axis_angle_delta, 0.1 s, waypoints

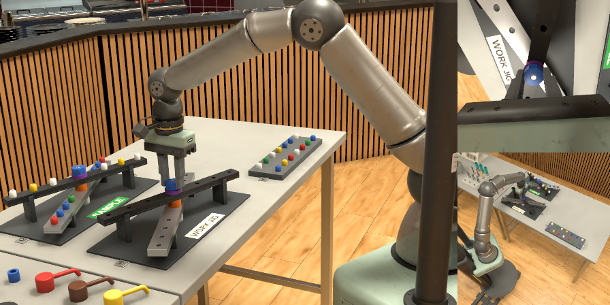R 507 324 901, 0 0 -100, 92 38 0, 31. Base. Camera -646 965 1422, 78 -54 -33, -58 -81 -4

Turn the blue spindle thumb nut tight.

position: 0.0 0.0 0.2; rotation: 0.00 0.00 -1.00 36.9; gripper: 0.0
base: 0.0 0.0 0.0
